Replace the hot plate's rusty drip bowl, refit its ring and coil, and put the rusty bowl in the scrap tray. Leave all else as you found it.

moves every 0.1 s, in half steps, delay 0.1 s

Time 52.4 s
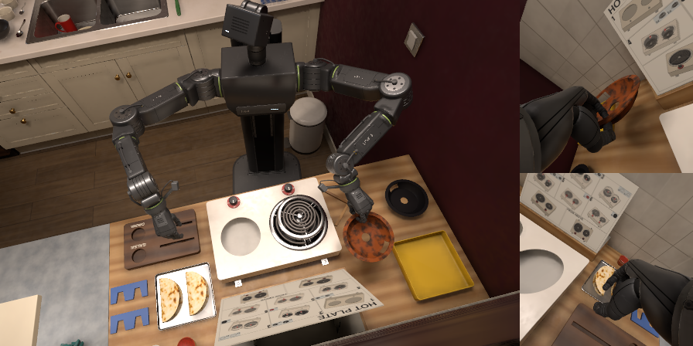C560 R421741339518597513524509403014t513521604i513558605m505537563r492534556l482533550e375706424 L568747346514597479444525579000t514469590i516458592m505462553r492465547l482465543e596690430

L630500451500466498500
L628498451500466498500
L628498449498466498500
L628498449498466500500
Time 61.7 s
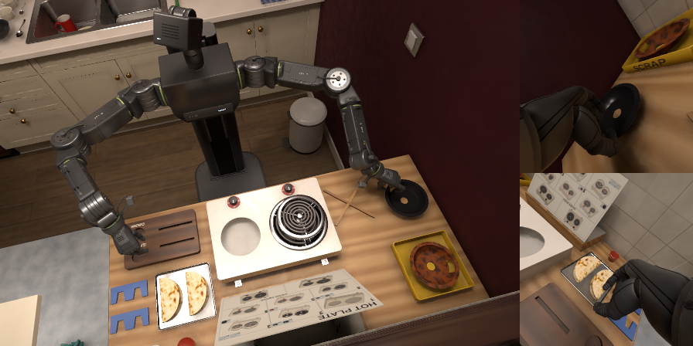C560 R393741328515597516542509409014t513521604i513558605m505537563r492534556l482533550e332705402 L608778386525597492408526529019t514483591i514439592m505463562r492466555l482467550e558713466

hold
L497514510
L497530516
L499542516
L499540510
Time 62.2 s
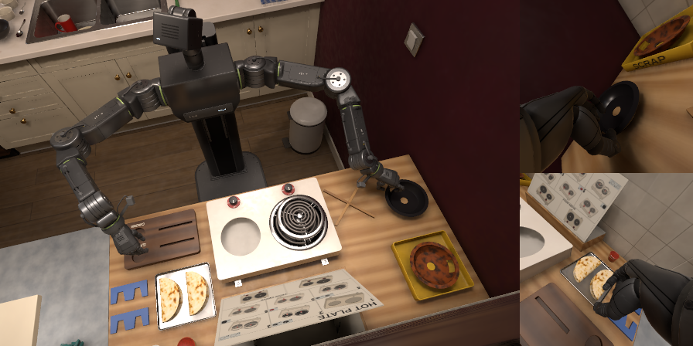C560 R393741328515597516542509409014t513521604i513558605m505537563r492534556l482533550e332705402 L608779387525597492408526529019t514483591i514439592m505463562r492466555l482467550e558714466

L498532504
L498522502
L500516502
L502510502
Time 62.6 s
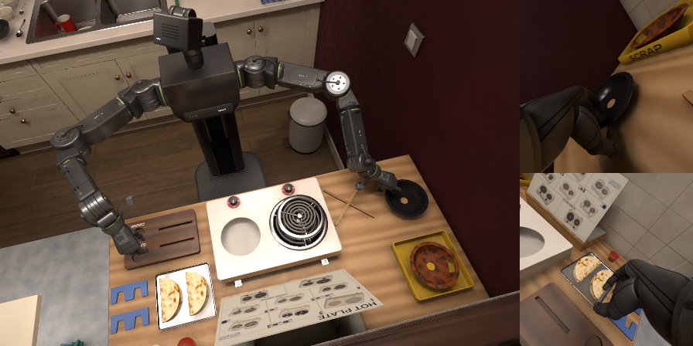C560 R393741328515597516542509409014t513521604i513558605m505537563r492534556l482533550e332705402 L608787389525597492408526529019t514483591i514439592m505463562r492466555l482467550e557716465

L504506500
L506502500
L506500500
L506498500
